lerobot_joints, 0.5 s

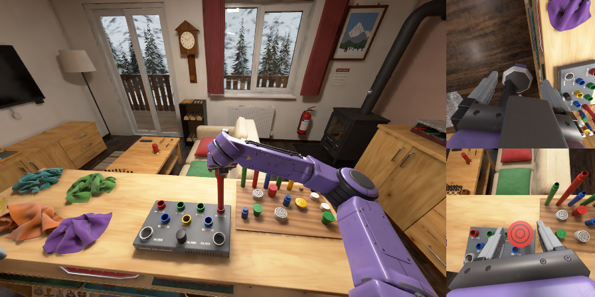R joints 94 39 104 107 24 114 33, 578 -129 331, 60 -8 -80, -12 -99 0, 66. L joints 169 94 39 110 -13 -161 138, 381 464 331, 0 0 -100, 72 -69 0, 94. Torso joints 774. Base. Camera 136 -23 711, 81 -22 -54, -26 -97 0
{"right_j1.pos": 93.6, "right_j2.pos": 38.9, "right_j3.pos": 103.5, "right_j4.pos": 107.0, "right_j5.pos": 23.8, "right_j6.pos": 114.5, "right_j7.pos": 32.9, "right_grip.pos": 71, "left_j1.pos": 168.6, "left_j2.pos": 94.0, "left_j3.pos": 38.9, "left_j4.pos": 110.1, "left_j5.pos": -12.6, "left_j6.pos": -160.9, "left_j7.pos": 137.5, "left_grip.pos": 100, "t1.pos": 774.4, "forward.pos": 0.0, "left.pos": 0.0, "turn_left.pos": 0.0}

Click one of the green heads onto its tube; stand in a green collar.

{"right_j1.pos": 100.1, "right_j2.pos": 41.8, "right_j3.pos": 104.6, "right_j4.pos": 110.8, "right_j5.pos": 26.9, "right_j6.pos": 120.9, "right_j7.pos": 30.8, "right_grip.pos": 71, "left_j1.pos": 168.6, "left_j2.pos": 93.9, "left_j3.pos": 38.9, "left_j4.pos": 110.1, "left_j5.pos": -12.7, "left_j6.pos": -160.7, "left_j7.pos": 137.5, "left_grip.pos": 100, "t1.pos": 774.4, "forward.pos": 0.0, "left.pos": 0.0, "turn_left.pos": 0.0}
